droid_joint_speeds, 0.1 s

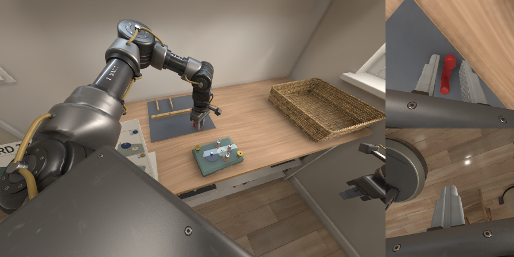R joints 121 40 -124 120 -67 13 -57, 464 -293 960, 0 0 -100, 69 -73 0, 0. L joints 106 32 -124 102 -63 9 -116, 528 270 873, 0 1 -100, -100 6 0, 30. Torso joints 698. Base. Head 33 49. Camera 116 43 1391, 55 36 -75, 55 -83 0

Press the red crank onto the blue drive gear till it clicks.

[0.00, 0.00, 0.00, -0.01, 0.00, 0.00, -0.01, 1.00, -0.03, -0.02, 0.00, -0.01, 0.01, -0.02, 0.01, 0.73, 0.000, 0.000, 0.000, 0.00, 0.00, 0.00]
